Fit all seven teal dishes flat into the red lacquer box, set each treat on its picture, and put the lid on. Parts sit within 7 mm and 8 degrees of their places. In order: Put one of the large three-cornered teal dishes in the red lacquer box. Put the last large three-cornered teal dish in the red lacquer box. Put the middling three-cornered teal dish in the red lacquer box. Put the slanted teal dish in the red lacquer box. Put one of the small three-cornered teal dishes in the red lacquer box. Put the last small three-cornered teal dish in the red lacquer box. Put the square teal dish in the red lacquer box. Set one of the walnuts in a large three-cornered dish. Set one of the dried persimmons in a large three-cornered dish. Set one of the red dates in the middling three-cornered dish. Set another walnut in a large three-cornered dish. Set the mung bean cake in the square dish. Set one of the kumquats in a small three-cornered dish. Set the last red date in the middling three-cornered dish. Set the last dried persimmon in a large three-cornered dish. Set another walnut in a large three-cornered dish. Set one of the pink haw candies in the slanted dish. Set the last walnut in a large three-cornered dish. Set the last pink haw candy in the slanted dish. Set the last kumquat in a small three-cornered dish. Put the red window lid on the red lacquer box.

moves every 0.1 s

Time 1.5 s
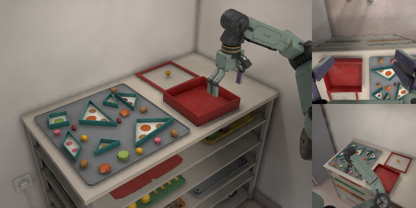C534 R560652499500600500420500441120e636633524

hold
B502502500
B507506500
B513512500
B520518500
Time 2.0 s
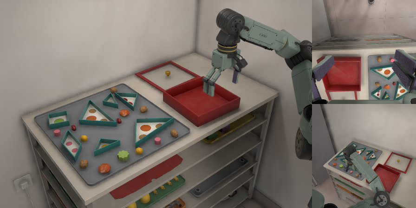C534 R557652499500600500420500441120e633633525

B527524500
B533529501
B537533501
B542537501
B545540500
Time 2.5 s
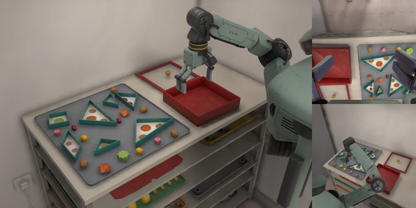C534 R530652505500600500420500440120e609633530

B546541500
B547542501
B547542501
B546542501
B545540500
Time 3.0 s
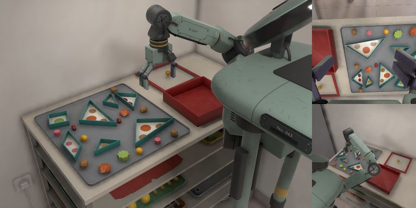C534 R497652511500600500420500440120e576633536

B542537500
B538534500
B532529501
B526524501
B521518500
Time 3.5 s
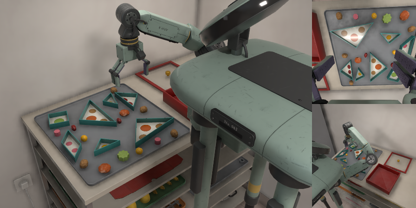C534 R475652515500600500420500440120e550633542

B514512500
B508507500
hold
hold
hold
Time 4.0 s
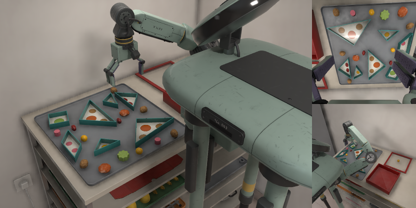C534 R470652517500600500420500440120e545633543

hold
hold
R502507501500504500460e509494496
R503515501500508500460e518490493
R505524502500511500460e520497495
R505533503500513500460e518507500
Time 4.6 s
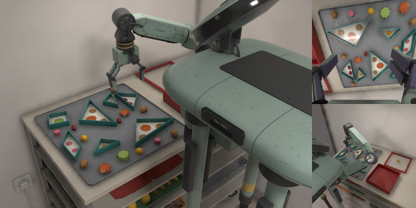C534 R471658517500600500414500449105e551631541

R506543504500515500460e518514502
R507551503500517500460
R508554503500518501460
R508555503500519501460
R507549503500516500460
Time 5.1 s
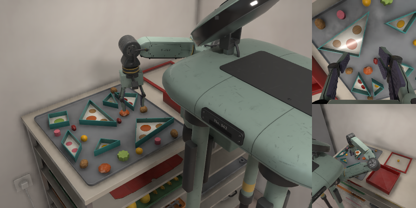C534 R475684519500600500403500478059e560640542

R505543502500513500460
R504535502500510501466
R503526502500507501500
R502517501500505500500
R501511500
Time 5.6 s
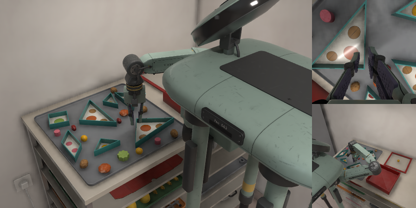C534 R477702520500600500400500495016e564647543

hold
R500501500
hold
hold
R499507501
R498514502
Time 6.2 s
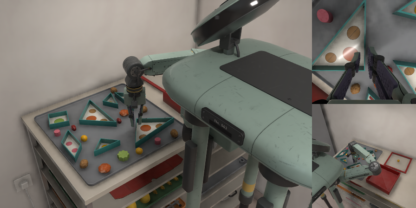C534 R477704520500600500400500495016e564647543

R498518501
R499516500
R499511500
R500506500
hold
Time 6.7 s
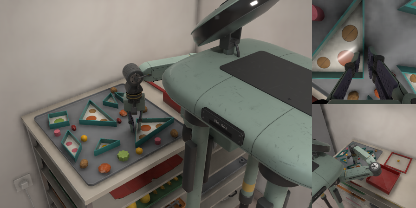C534 R476711520500600500400500495016e563651544

hold
R500500500500501500483
hold
hold
hold
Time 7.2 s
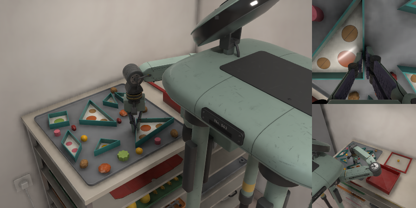C534 R476711520500600500400500496003e563651544

hold
hold
hold
hold
R500493500
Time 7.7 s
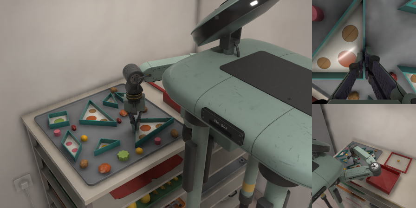C534 R476711520500600500400500496002e563651544

R500486500
R502477501
R506469503
R518468510500501500500
R532471517500503500500
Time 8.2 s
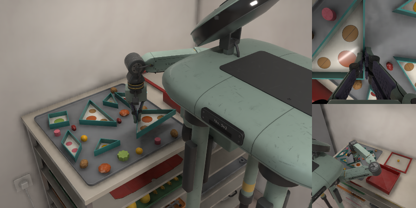C534 R479698522500600500400500497002e568646541

R545478524499504500500
R552484528500504499500e552501471
R555490529500504499500e552491462
R556494529500505499500e548494460
R556498529500505499500e542498460
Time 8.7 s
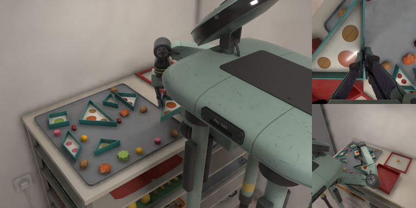C534 R506690537499600500400499504002e595645525

R556500530500504499500e536495459
R557501531500505499500e530498462
R555502530500505499500e525507469
R549505526501504499500e518500472
R543506523501503499500e512491475
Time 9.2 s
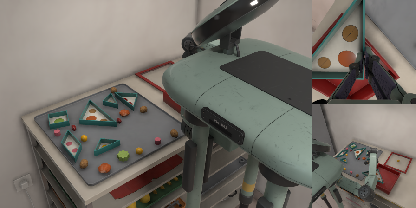C534 R535692553499600499401499512002e611646506

R534506518501503499500e508495483
R526507514500503499500e506502490
R516506509
R509505505
R504502502
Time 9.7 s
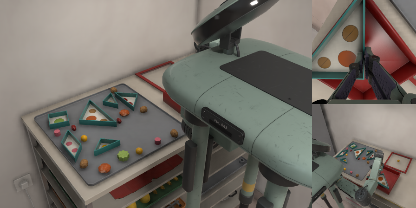C534 R547695559500600500401500516002e614646500

hold
hold
R499500500
hold
R500502500499500499500
R501504499499500498500
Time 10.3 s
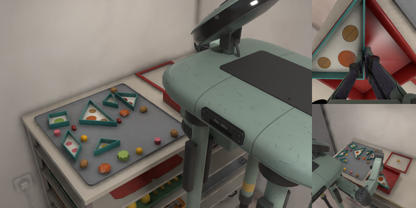C534 R547696560500600499401501516002e614647501

R501505499499501498500
R500505499
R500504500
R500504500
R500504500
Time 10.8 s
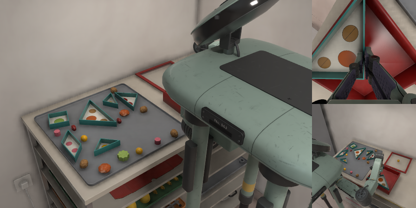C534 R547698559502600499401502517002e614647501

R500505500
R500505500
R500506499
R500506499
R501505500
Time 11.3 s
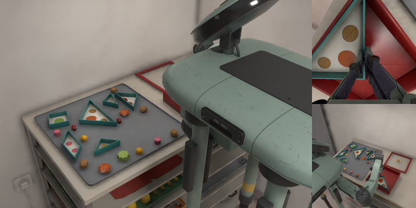C534 R547701559502600499401502517002e615649501

R501505500
R500505500
R500505499
R500505499
R500506500
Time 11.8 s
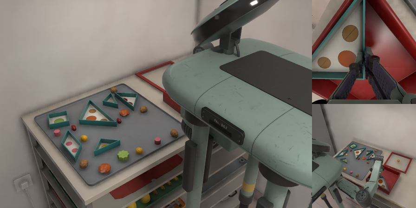C534 R548705559502600499401502517002e615650501

R500506500
R500505500
R500505500
R500505499
R500506499
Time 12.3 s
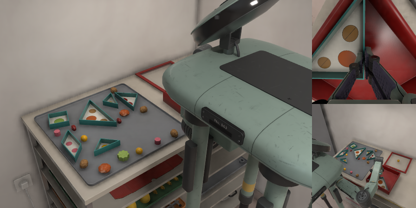C534 R548708559502600499401502517002e615652501

R501505500
R501505500
R500505500
R500505500
hold
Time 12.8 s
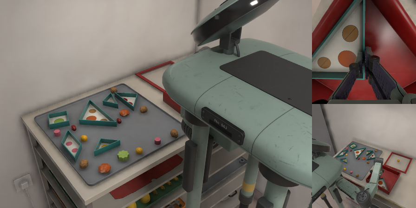C534 R548710559502600499401502517002e616653501

R500500500
hold
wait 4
R500500500500500500510
R500500500500500500507
hold
